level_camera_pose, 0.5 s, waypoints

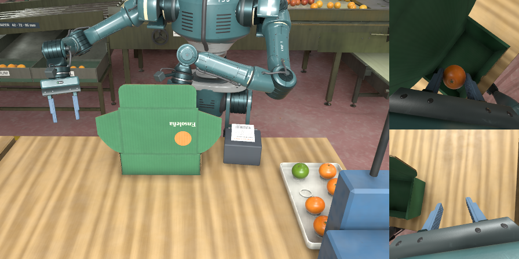R -394 530 1006, 15 90 -42, -94 0 -33, 55. L -61 540 1008, -20 94 -27, -43 16 89, 48. Base. Camera 692, 0 49 87, 100 -1 0
R402633502515590458406500467055 L485635502480594473457516589048 B500500500

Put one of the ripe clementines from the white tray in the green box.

L463634501477594475466516593046
